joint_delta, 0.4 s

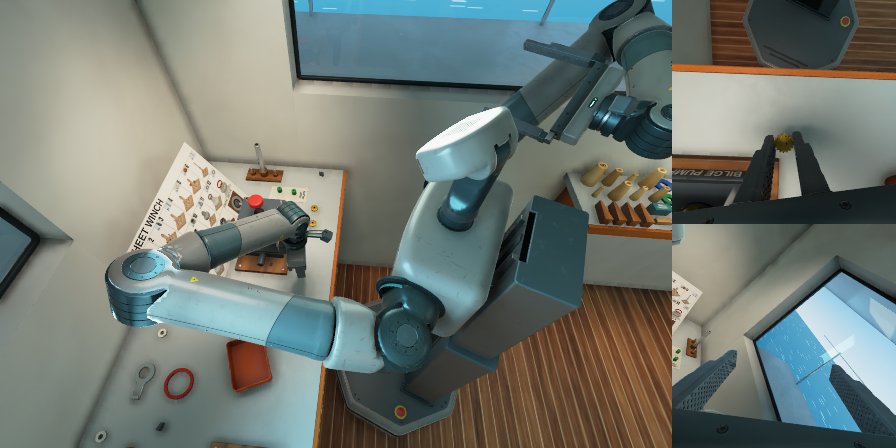R joints 36 135 103 135 142 -114 56, 56 -267 1406, 95 -29 -8, -17 -72 67, 128. L joints 107 23 -115 136 -92 66 -37, 388 78 888, 0 0 -100, -53 85 0, 25. Torso joints 662. Base. Camera 86 430 1783, 26 -50 -82, -89 -45 0

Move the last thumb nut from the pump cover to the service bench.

R501500501501501500501500 L446486458492416486425475 B500500500
